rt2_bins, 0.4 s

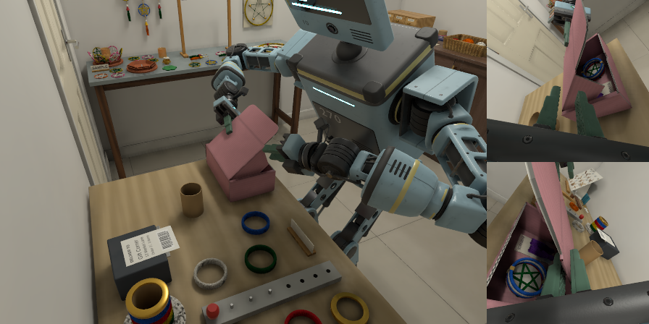R 444 -162 129, 43 87 -24, 61 -9 79, 9. L 453 61 173, 16 -92 -36, -58 21 -79, 22. Base. Camera 901 623 626, -45 -70 -56, -84 54 0

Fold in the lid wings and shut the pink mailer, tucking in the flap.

0 128 128 128 128 128 128 254 132 129 158 184 117 124 254 128 128 128
